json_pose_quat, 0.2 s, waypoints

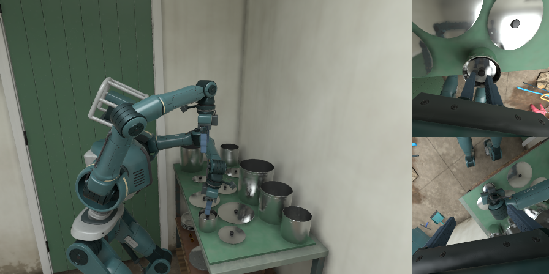R 407 -89 1224, 0 0 -100, 0 100 0, 110. L 420 -35 902, -17 -1 -98, 1 -100 1, 21. Base. Camera 477 -998 1536, -7 95 -30, 100 8 2
{"right": {"position": [0.407, -0.089, 1.224], "rotation": [0.000, 0.000, -1.000, 0.000], "gripper": 0.110}, "left": {"position": [0.420, -0.035, 0.902], "rotation": [0.005, 0.996, 0.003, -0.087], "gripper": 0.021}, "base": [0.000, 0.000, 0.000]}

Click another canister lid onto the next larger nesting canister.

{"left": {"position": [0.420, -0.035, 0.917], "rotation": [0.003, 0.996, 0.003, -0.090], "gripper": 0.031}}
